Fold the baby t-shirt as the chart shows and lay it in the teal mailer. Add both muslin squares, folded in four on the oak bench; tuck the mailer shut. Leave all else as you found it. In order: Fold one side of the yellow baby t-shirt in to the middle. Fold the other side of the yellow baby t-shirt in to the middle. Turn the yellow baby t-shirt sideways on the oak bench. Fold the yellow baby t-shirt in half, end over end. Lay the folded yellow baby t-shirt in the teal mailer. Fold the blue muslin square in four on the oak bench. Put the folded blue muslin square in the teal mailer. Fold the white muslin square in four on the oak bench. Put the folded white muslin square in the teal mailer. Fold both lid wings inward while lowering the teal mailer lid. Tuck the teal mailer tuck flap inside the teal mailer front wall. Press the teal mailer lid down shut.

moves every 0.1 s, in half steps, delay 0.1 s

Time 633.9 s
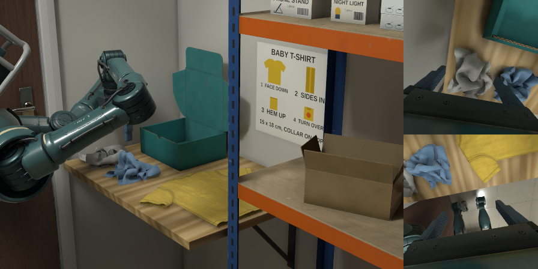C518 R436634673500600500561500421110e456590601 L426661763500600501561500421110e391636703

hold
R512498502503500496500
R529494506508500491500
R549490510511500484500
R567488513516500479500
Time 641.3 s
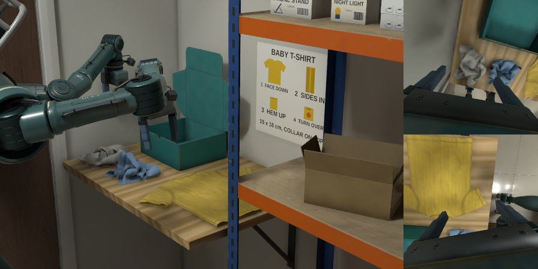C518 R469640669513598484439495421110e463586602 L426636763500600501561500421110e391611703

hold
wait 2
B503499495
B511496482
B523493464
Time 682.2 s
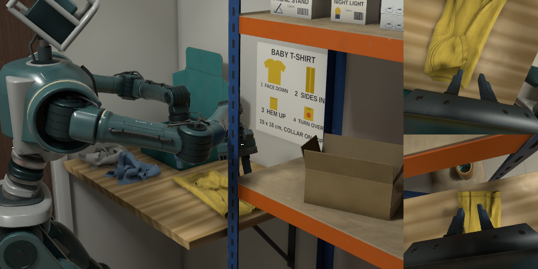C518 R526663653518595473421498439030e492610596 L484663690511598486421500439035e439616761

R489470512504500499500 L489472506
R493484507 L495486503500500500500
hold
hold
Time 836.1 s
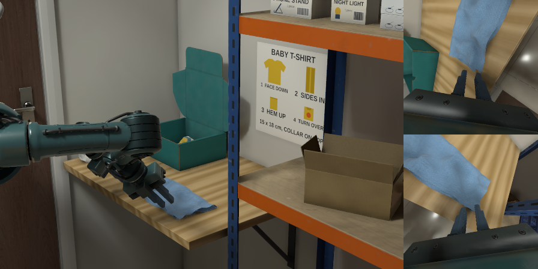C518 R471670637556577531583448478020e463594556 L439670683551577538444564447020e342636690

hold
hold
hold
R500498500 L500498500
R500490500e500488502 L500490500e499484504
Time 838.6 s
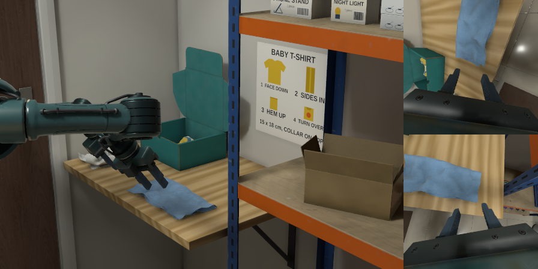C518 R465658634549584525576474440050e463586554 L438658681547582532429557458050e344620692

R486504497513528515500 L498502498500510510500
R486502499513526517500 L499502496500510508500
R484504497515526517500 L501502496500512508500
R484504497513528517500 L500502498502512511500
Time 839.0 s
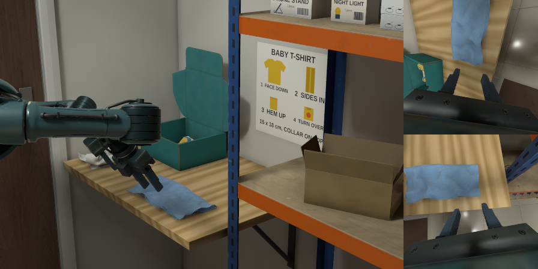C518 R462659634544587524563489423050e463589552 L438658681543585529422551464050e345618693

R486502497513528515500 L500502498502510511500
R486504499513528515500 L498504498500510508500
R486504499513526517500 L499504496500512508500
R484504499513526517500 L498502498500512510500
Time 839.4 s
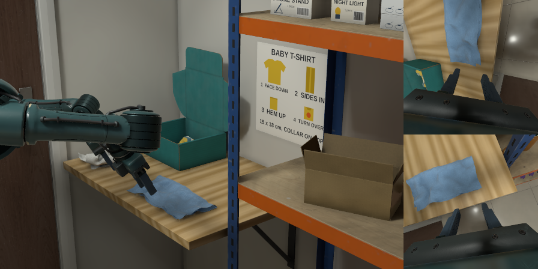C518 R459660633538589524546504411050e463592551 L438659680539588526416546472050e347617693

R484504497513528515500 L501502496500510510500
R484504499512530512500 L501502496502510509500
R486504499512530511500 L499502496502510509500
R486502499510530510500 L498502498500512510500
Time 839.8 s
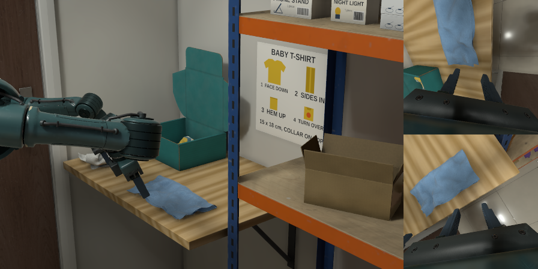C518 R455661633534591525524517405050e462596549 L438659679535591524411540480050e349615693

R484502497510532510500 L498502498500512510500
R484504499511532508500 L501504496500510510500
R484504499511532508500 L501504496500510510500
R484504501510532510500 L501502496500512508500
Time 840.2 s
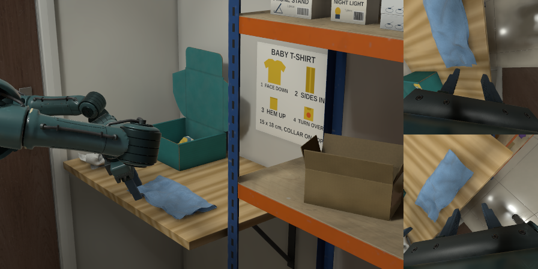C518 R452661632533591524499526403050e461599550 L438660679529593521406533487050e351614693

R484504501510532510500 L499502496501512506500
R484504499511530508500 L499502496499512506500
R484502499511530508500 L501502496497512507500
R484504501510532510500 L501502496497512507500
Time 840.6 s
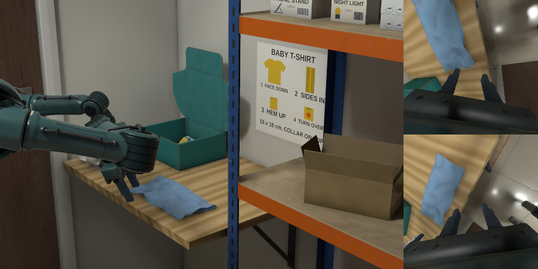C518 R449662632533592524475533409050e460603551 L438660678526595518404528496050e353613692

R484504501510532510500 L501504496497514506500
R482504501511532508500 L501504494497514506500
R481504502511532508500 L501502494497512506500
R484504501510530510500 L501502494497512506500
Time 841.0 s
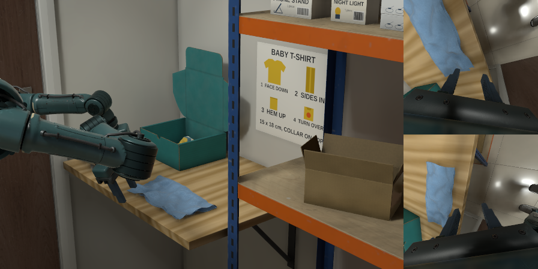C518 R444663633532592523448537423050e458607552 L438661677523596513403522506050e354613692

R485504503510530510500 L499504494497514506500
R483504503511532508500 L499504494497514506500
R483504503511532508500 L501504494497512507500
R481502502510532510500 L501504494497512507500
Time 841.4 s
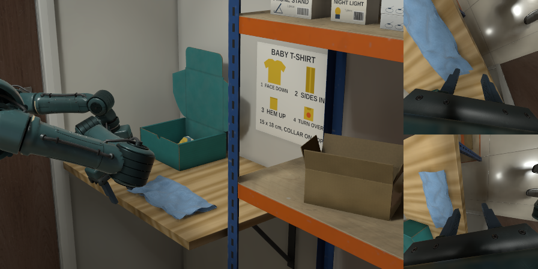C518 R441663633531592523431538438050e457611553 L438662676520598509403519514050e355612692

R483504503510532510500 L499504494497512506500
R485504505510530510500 L499504494499512506500
R484504507510530510500 L501504494497514506500
R482502507512530511500 L502502492497514506500
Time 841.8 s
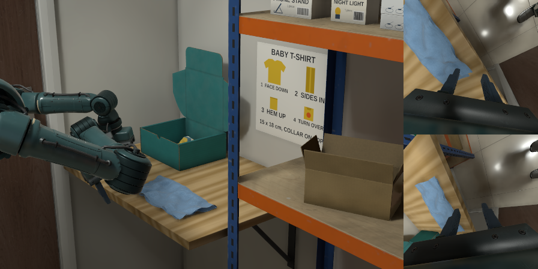C518 R437664634529593523416536460050e454615554 L438663674516599506404514523050e357611691

R482502507512530511500 L501502494497512506500
R482502507512530511500 L500504492497512507500
R482504507512532511500 L499504494497512507500
R480504508512532511500 L501504494497512506500
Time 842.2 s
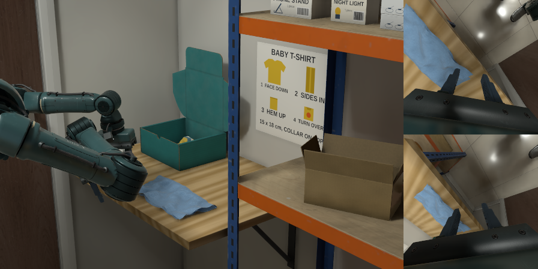C518 R434665635527593525406531484050e451620554 L438663673511599502406510532050e359611690

R482502509512530511500 L501504494497512506500
R482502509512530511500 L500504492497514506500
R484502511512530511500 L500504492499514506500
R482504511512530511500 L502504492499512506500
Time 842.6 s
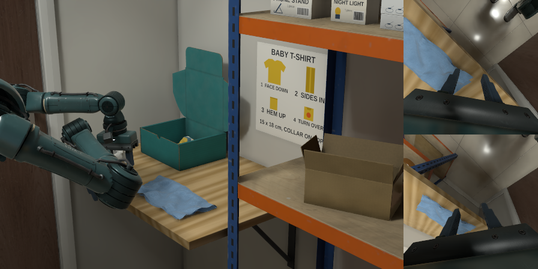C518 R430665637525593527403524509050e448625555 L438664671507600499409507541050e361611689

R482504511510530510500 L502504492497512507500
R482502511512530511500e488512510 L501504494497512507500
R482502511512530511500e496502509 L501504494497514506500
R482502511512530511500e494504511 L500504492497514506500
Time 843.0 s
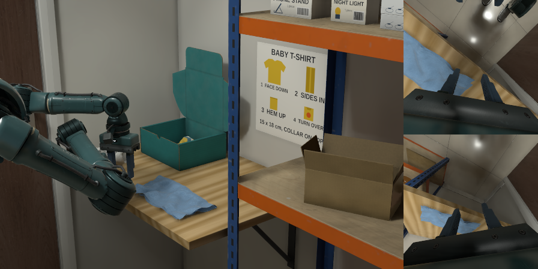C518 R426666640524592530407514533050e445627557 L439665670502600496413503550050e364610687

R483502513512532511500e491504513 L500504492497512506500
R483502513510530510500e495500513 L500504492497512506500
R486502511509524508500e494502509 L501504494497510506500
R488502508507518507500e491508504 L501504496499508504500
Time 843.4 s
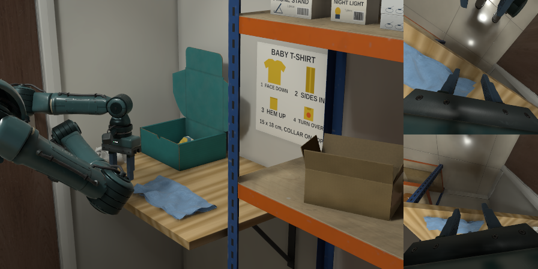C518 R422666643524592532416504554050e444628560 L438666668497600494418501558050e367610685

R493500503505510505500e494506501 L500502498500504502500
hold
R500500500
hold
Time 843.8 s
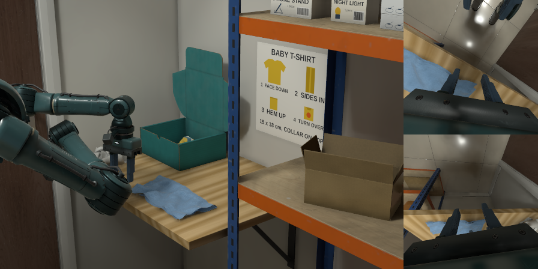C518 R421666643524591533420500560050e443629560 L439666668495600494420500560050e367610685

hold
B507504494
B518510483
B531517471
B541522461
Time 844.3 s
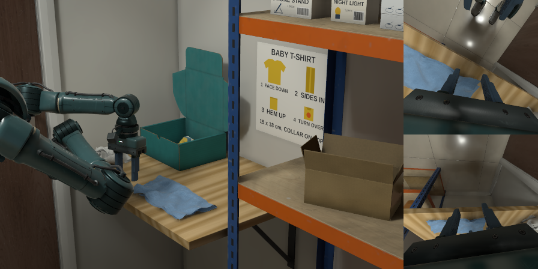C518 R427666647526591532422500563050e446629562 L446666670495600494423500563050e376610691

B549525454
B553527451
B553527451
L500500500 B549526454
